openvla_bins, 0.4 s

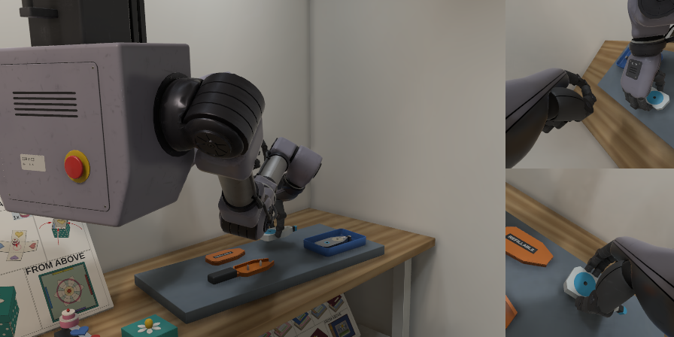R 50 167 1452, -4 99 15, -61 -14 78, 42, tips 16 18 124, 23 75 125, 5 75 125, -13 74 122, -33 71 110. L -23 -26 1500, -6 95 30, -94 5 -35, 0, tips 33 -78 94, 26 -110 121, 5 -40 64, -11 -38 59, -27 -36 54. Base. Camera 543, -3 -98 -21

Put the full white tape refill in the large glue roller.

182 127 119 128 122 127 72 128 129 128 128 127 128 128 127 128 128 128 128 128 127 128 128 128 128 128 128 128 0 128 128 128 128 128 128 128 128 128 128 128 128 128 128 128 128 128 128
